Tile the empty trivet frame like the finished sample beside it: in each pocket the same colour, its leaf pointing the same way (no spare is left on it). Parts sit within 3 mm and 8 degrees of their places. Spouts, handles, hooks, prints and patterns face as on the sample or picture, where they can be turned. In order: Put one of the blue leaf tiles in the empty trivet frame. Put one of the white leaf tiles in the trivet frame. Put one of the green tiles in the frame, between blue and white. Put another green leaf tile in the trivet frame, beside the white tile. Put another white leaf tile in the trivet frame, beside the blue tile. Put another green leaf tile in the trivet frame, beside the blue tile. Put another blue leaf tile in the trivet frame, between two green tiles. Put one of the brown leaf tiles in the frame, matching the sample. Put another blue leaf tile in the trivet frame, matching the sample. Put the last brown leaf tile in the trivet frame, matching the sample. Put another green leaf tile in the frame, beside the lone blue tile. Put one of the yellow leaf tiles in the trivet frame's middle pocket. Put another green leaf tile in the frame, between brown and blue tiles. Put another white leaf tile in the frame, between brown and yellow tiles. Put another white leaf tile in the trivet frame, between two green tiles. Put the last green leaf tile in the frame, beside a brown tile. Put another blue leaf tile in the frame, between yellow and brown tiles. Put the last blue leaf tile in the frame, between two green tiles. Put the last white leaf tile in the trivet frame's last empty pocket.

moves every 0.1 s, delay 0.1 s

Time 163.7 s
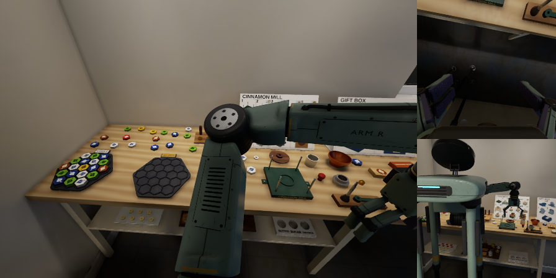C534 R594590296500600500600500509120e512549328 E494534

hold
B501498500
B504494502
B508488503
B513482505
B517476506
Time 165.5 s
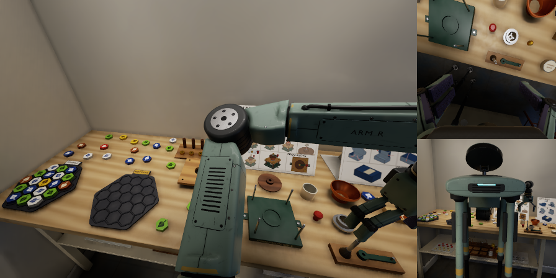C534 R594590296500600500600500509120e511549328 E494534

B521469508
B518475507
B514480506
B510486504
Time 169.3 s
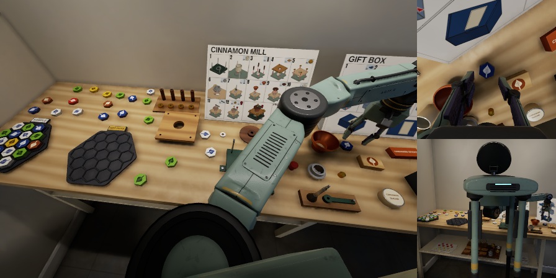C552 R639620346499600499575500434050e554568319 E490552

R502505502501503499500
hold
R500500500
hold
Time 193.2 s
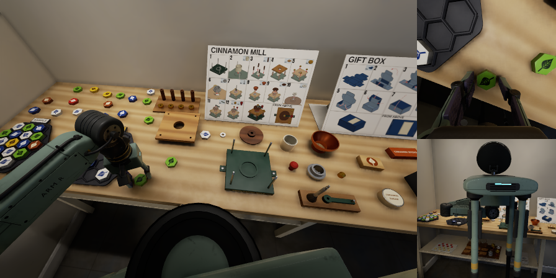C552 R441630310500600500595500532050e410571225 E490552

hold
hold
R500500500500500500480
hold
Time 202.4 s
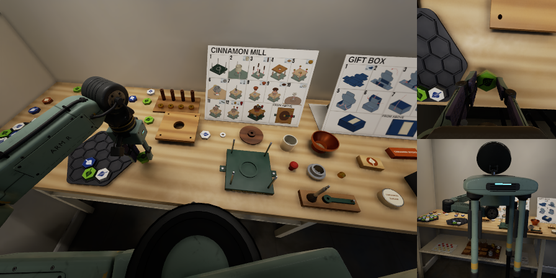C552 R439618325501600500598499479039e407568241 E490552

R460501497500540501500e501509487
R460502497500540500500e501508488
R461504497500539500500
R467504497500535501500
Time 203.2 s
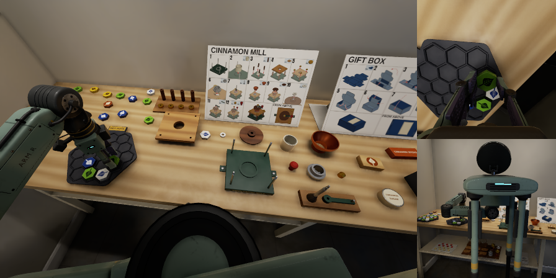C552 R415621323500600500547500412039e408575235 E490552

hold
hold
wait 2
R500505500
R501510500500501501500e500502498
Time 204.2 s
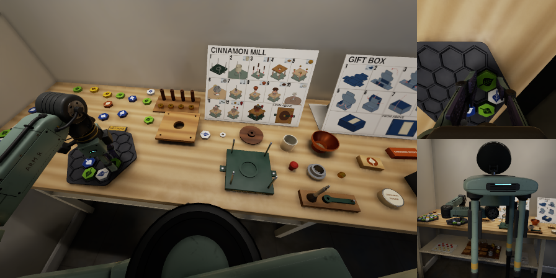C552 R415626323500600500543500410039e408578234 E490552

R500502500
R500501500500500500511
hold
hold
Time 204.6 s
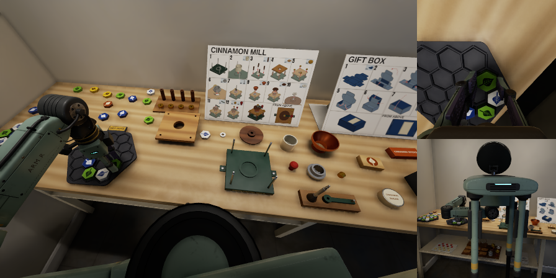C552 R415627323500600500543500410042e408578234 E490552

hold
R500499500
R502493501
R507487503
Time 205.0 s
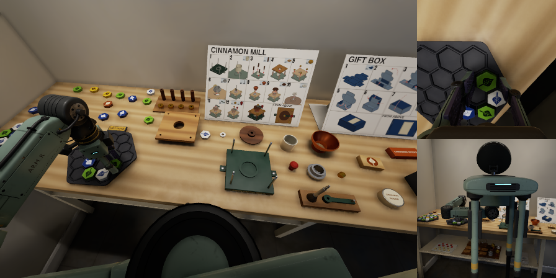C552 R415627323500600500543500410050e408578234 E490552

R517482508500502500500
R528482513500504500500e498487519
R540485519500506500500e497488527
R549491522500508499500e498492535
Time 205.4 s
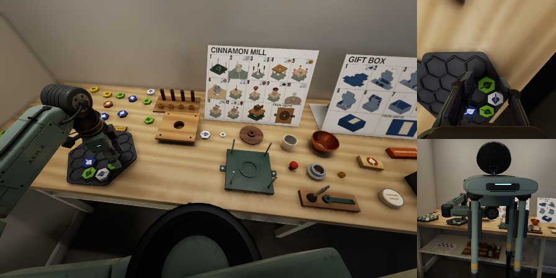C552 R423620327499600500540500408050e407573241 E490552

R554496524500510499500e499495540
R556499526500511500500e501497546
R555500526500510500500e503497547
R554500525500510499500e506497548
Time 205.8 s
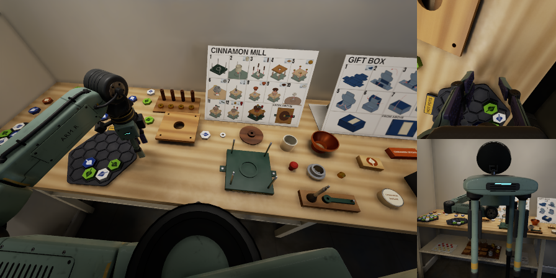C552 R442619336499600500528500404050e407572254 E490552

R554500524500511499500e509494548
R554500524501511500500
R554500524501510500500
R554500525500510499500
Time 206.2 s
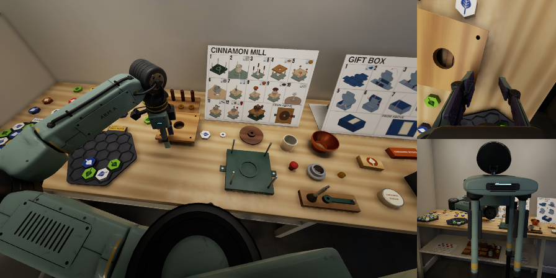C552 R467618347499600500512500401050e412569280 E490552

R553502525500511499500e524497551
R551504524500511499500e526496547
R544507520501509500500
R534509515501508500500
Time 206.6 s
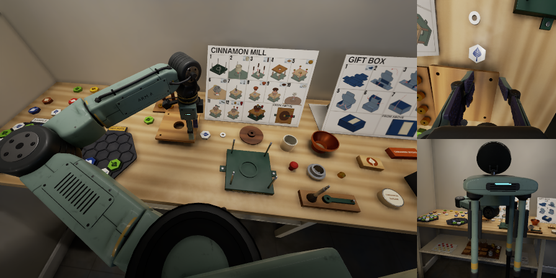C552 R489620357500600499497499400050e423569300 E490552

R520510509501506500500
R510508505500504499500
R504505502
R501502501
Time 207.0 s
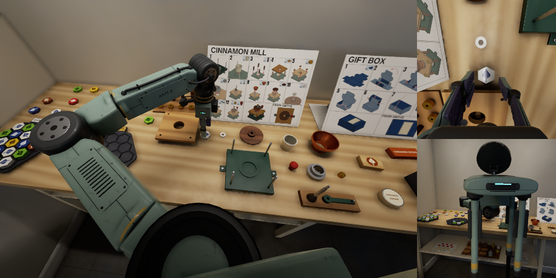C552 R497623360500600500489500401050e426571305 E490552

R500500500501500500500
R499500500
hold
hold
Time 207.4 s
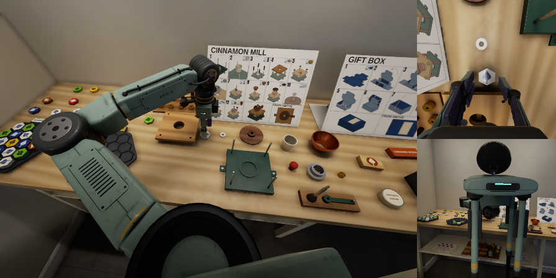C552 R497623360500600500489500401050e426571305 E490552

R500500500
R500503500
R500509499
R500513499
R500513500
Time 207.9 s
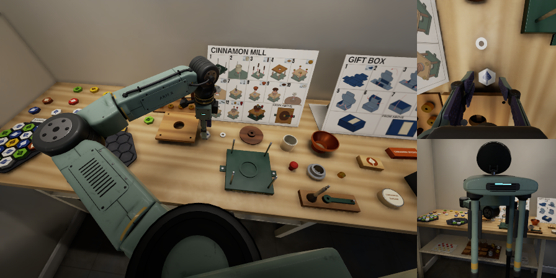C552 R497626360500600500489500401050e426573304 E490552

R500511500
R500507500
R500503500
hold
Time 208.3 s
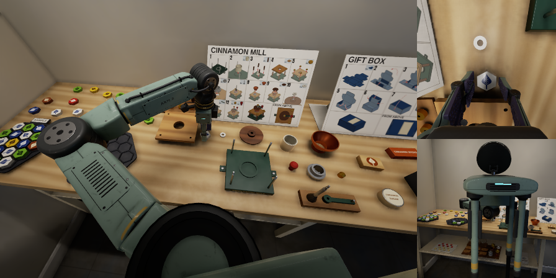C552 R497629360500600500489500401050e426574304 E490552

R500500500500499500480
hold
hold
hold
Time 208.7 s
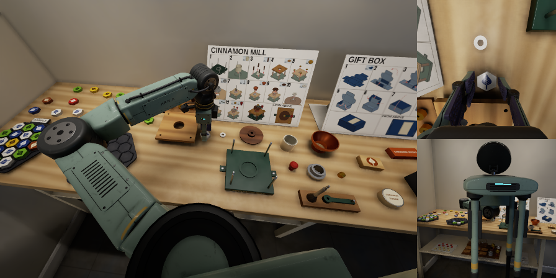C552 R497630360500600500490500400041e426574304 E490552

hold
hold
R500499500
R500494499e500493500
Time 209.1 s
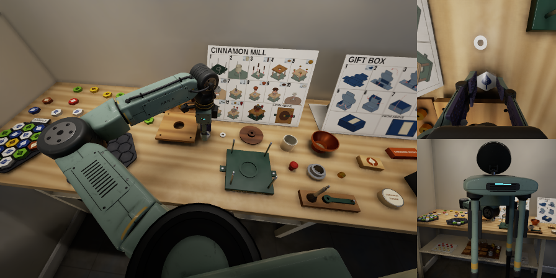C552 R497630360500600500490500400039e426574304 E490552

R499486497
R495476491500499500500
R489471484500497500500
R479469475499495500500
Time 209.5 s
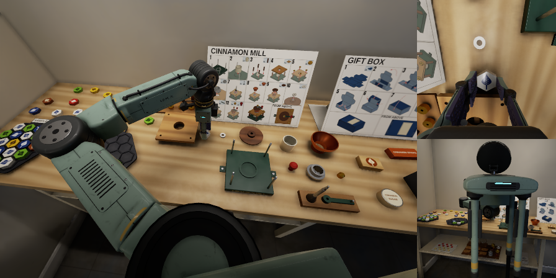C552 R495624358500600501491501400039e423570301 E490552

R469472470499494500500e479487464
R458481471499492500500e475492454
R450490475499492500500e476498450
R446497480499492500500e479501449
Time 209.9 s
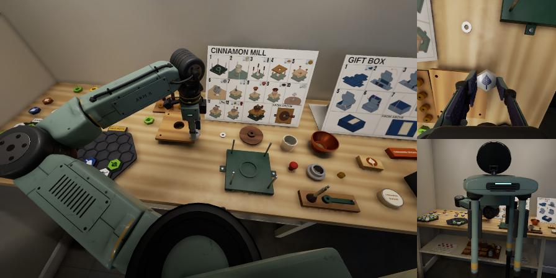C552 R482613347500600501501501400039e414567284 E490552

R445500483499492500500e484489448
R445500484500491501500e488487449
R444500485500491501500e491494453
R444500485500492500500e493504457
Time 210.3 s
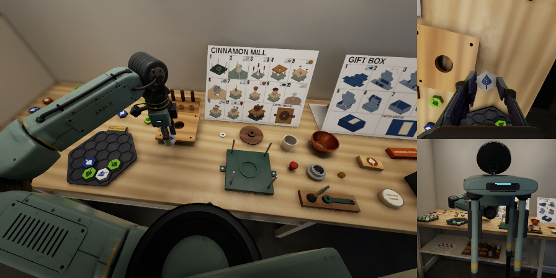C552 R459613340500600500512500401039e408564263 E490552

R444500485500492500500e495505459
R445500485500492501500e497504462
R445500485500492501500e499504466
R444500485500492501500e500505469
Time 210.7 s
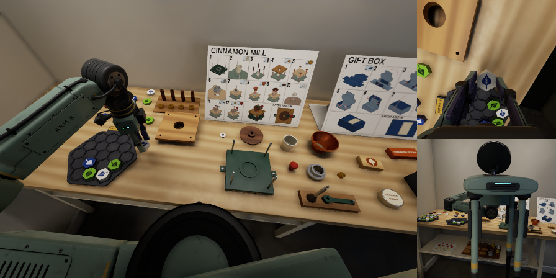C552 R437613334500600500524500403039e407567247 E490552

R444501484500491501500e501505472
R447504485499491500500e501504478
R449509486499492500500e502504481
R458515489500493501500
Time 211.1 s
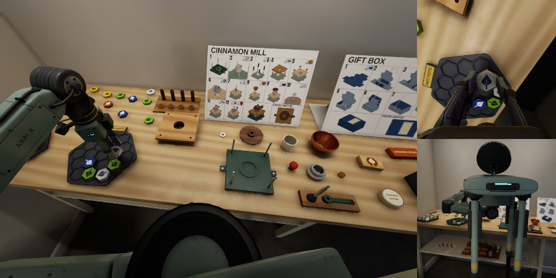C552 R414614327501600500535500406039e407569238 E490552

R470518492500494501500
R484514496500495501500
R493512498
hold
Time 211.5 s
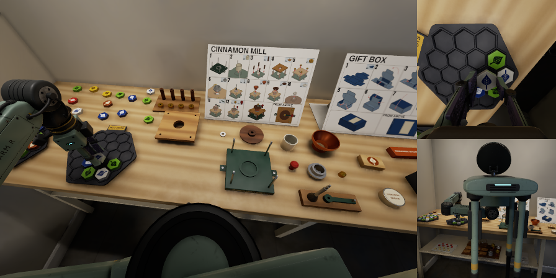C552 R403619324500600500543500410039e408571235 E490552

hold
hold
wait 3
R500500501
hold
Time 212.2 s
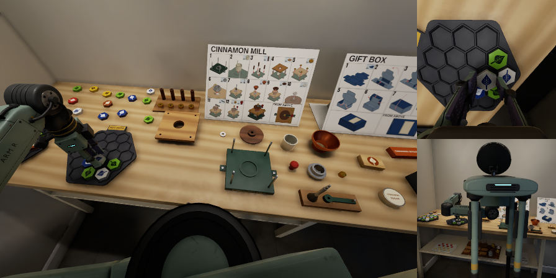C552 R403620324500600500543500410039e408571235 E490552

hold
hold
R501507499500499500500
R501513499500498500500
R501512499
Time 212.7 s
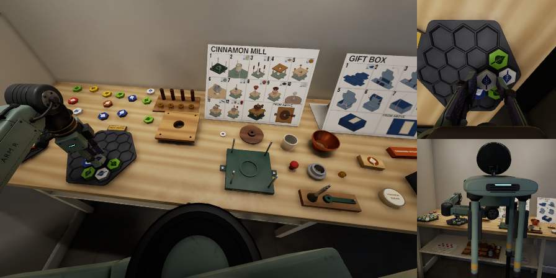C552 R403621324500600500543500410039e408572235 E490552

R500506500
hold
R500501500500500500511
hold
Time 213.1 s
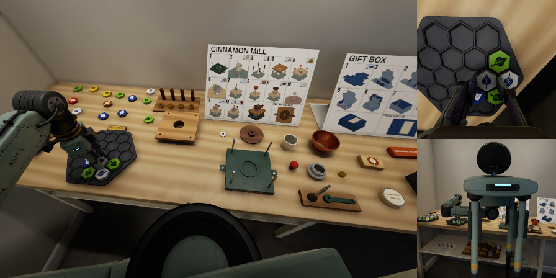C552 R403624324500600500544500410039e408574235 E490552

hold
hold
R500499500
R501495503
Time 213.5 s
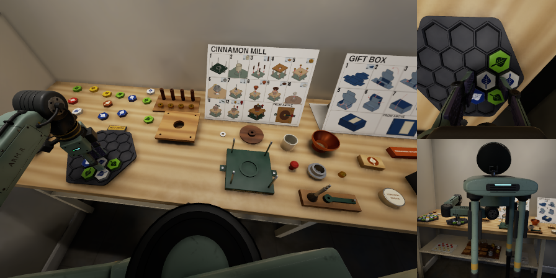C552 R403625324500600500544500410050e408574235 E490552

R504490509
R509487519e498489518
R515487530500501500500e497488529
R520491541e498490541
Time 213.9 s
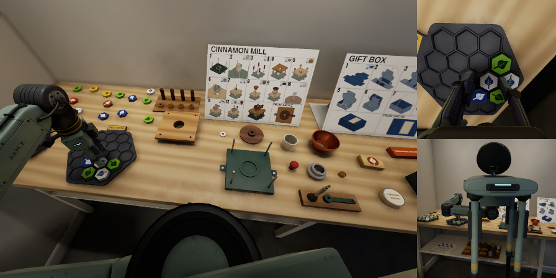C552 R406621329500600500544500410050e407571242 E490552

R524495548500501500500e500494549
R525498550500502500500e502497550
R526498552501502500500e505498552
R526500552501502500500e509497553
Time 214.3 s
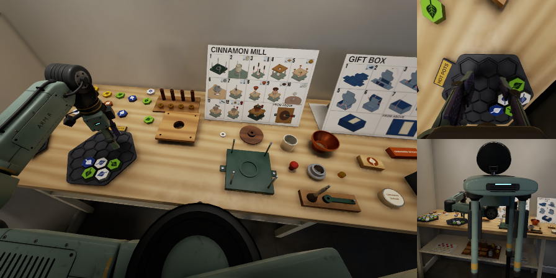C552 R415620348500600499542499409051e408570262 E490552

R526502552
R526501552501502500500
R524502549
R520505541501502501500e516500540
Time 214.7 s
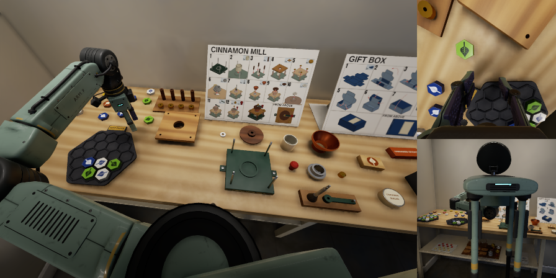C552 R426619370501600500540499408050e414569284 E490552

R516508532e514500530
R509508520
R505507511
R501504504
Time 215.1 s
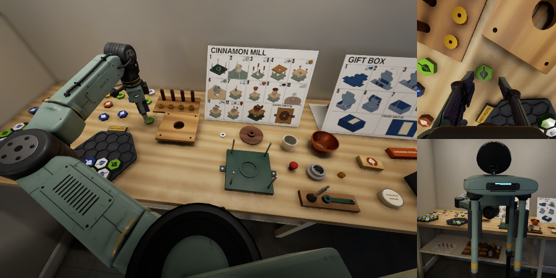C552 R432623381500600500539500408050e418570293 E490552

hold
hold
hold
R500506501500501500500
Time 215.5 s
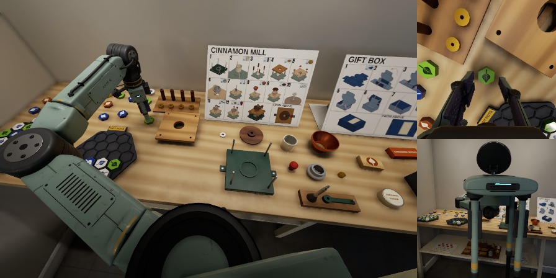C552 R432623382500600500539500408051e418570293 E490552

R500513501500502500500
R500516501
R500513500500501500500
R500508500
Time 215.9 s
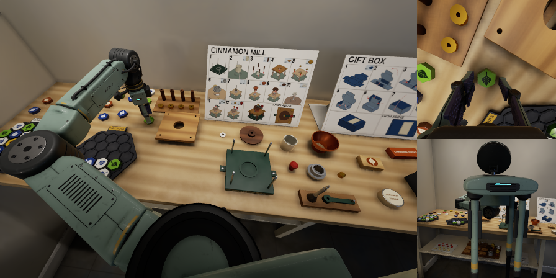C552 R432628382500600500537500407050e418573293 E490552

R500505500
hold
hold
R500500500500500500480
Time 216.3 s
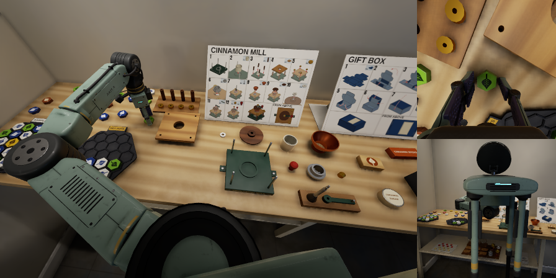C552 R432630382500600500537500407051e418574293 E490552

hold
hold
hold
hold
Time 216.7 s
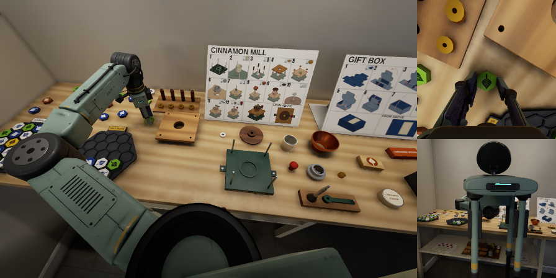C552 R432630382500600500537500407040e418574293 E490552

hold
R500499500
R500494499
R498487497
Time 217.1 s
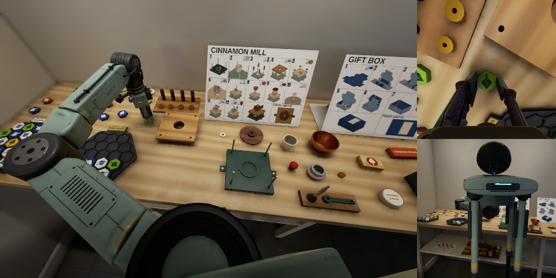C552 R432630382500600500537500407039e418574293 E490552

R492479492e496488491
R485475485e493484484
R476476475500499500500
R470481467
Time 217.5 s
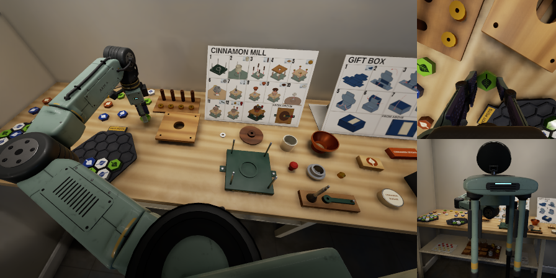C552 R429623379500600501537501407039e416570290 E490552

R465489463499498499500
R464496462e487499463
R464500461499499500500e489498462
R464499461500499500500e490499461
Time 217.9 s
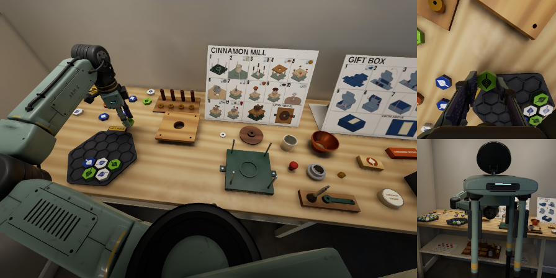C552 R414618363500600500539500408039e410568271 E490552

R464500461500498500500e492503462
R463500461e494501464
R463501461499499500500e496502465
R464500462499499500500e498501467
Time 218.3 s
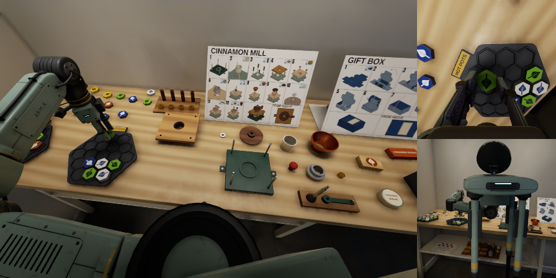C552 R399618347500600500540500409039e407569256 E490552

R465501463e499501470
R466504463500498500500e500502470
R470506468
R477508476
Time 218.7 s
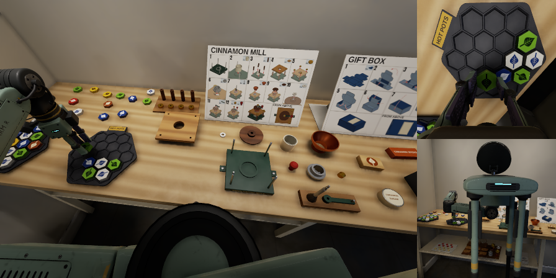C552 R384618331501600500542500409039e407570243 E490552

R487508486499499501500
R493508493
R497505497
hold
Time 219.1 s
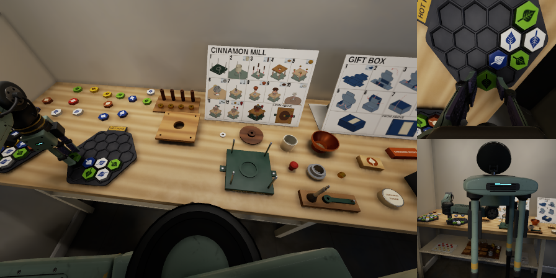C552 R379622326500600500543500410039e407572241 E490552

hold
hold
R501504501500501500500
R501509501
R501512501
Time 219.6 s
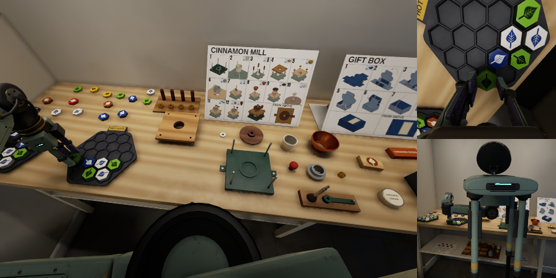C552 R379623326500600500543500410039e407573241 E490552

R500511500
R500508500
R500505500
R500502500
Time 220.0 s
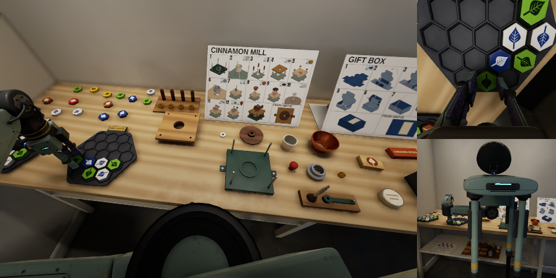C552 R379627326500600500543500410039e407575241 E490552

R500500500501500500511
R500500500
R500500500500500500500
hold
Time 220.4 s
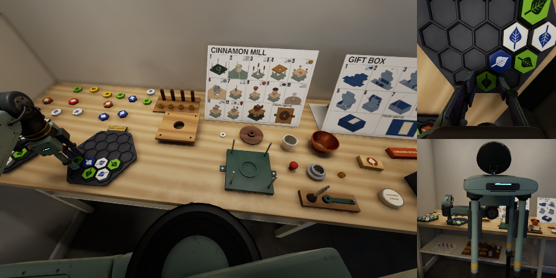C552 R379627326500600501543500410050e407575240 E490552

R500499500
R501494502
R502489506
R505485516500497500500e499490516
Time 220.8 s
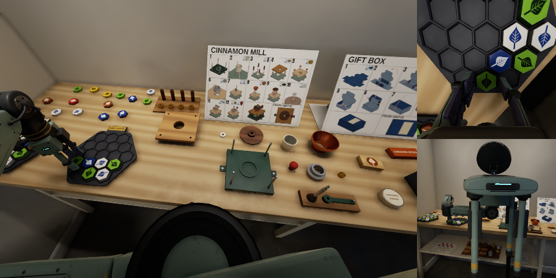C552 R379626326500600500543500410050e407575241 E490552

R508484527500493500500e499488526
R511486539500488500500e500489537
R513491546500484500500e502492543
R514495551500481500500e504495547
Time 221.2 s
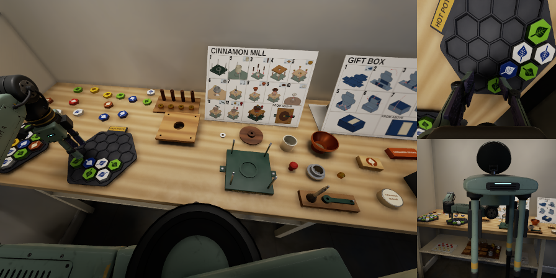C552 R383620339500600500553500415050e407570255 E490552

R514498550500480500500e507497547
R515500550501480500500e509498548
R515501551501480501500e512499548
R514500551501480501500e516496548
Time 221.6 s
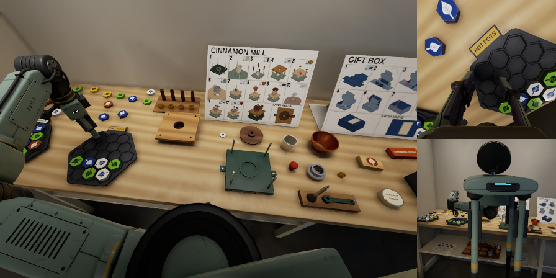C552 R389619360501600500575499433050e411569275 E490552

R515500551500480501500
R514502550500481500500
R515503550501481500500
R512506541501482501500
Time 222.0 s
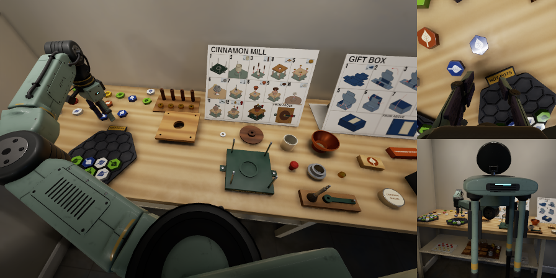C552 R395619380501600499590499457050e421568297 E490552

R509507532501484501500
R504508519500489501500
R502507511500493500500
R500504504
